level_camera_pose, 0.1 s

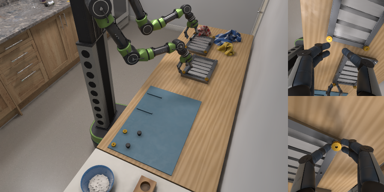R 301 996 1307, -1 100 -1, -100 -1 -5, 26, tips 0 -22 145, 12 21 146, -12 21 146. L 392 906 1668, 0 100 -1, 95 0 -31, 30, tips 0 24 145, 12 -23 146, -12 -23 147. Base. Camera 1904, 0 69 72, 100 0 0
R575749577499600499400499495026t500500500i500500500m500500500 L598727667500600499595500469030t500500500i500500500m500500500 B500500500

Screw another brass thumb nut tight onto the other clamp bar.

R575749577500600500401500487026 Lt500499500
